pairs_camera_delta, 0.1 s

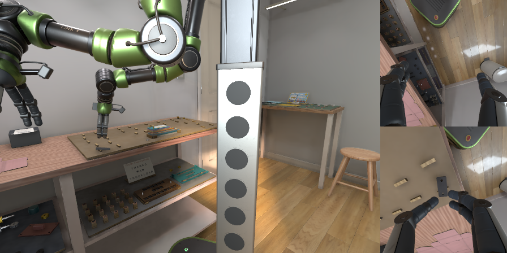R -384 33 841, -12 99 10, 36 14 -92, 19, tips 0 -18 145, 12 17 146, -12 18 147. L -377 0 415, 3 98 22, 27 21 -94, 126, tips 0 75 145, 12 -74 147, -12 -74 147. Base. Camera 295, -3 -97 -22

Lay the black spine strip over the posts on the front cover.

R: position x=-1 y=+20 z=+3 rotation rx=-0.1 ry=+0.0 rz=+0.1 grip=+1 thumb thumb_x=+0 thumb_y=+0 thumb_z=+0 index index_x=+0 index_y=+0 index_z=+0 middle middle_x=+0 middle_y=+1 middle_z=-1 | L: position x=+0 y=+0 z=+0 | base forward=+0 left=+0 turn_left=+0.0
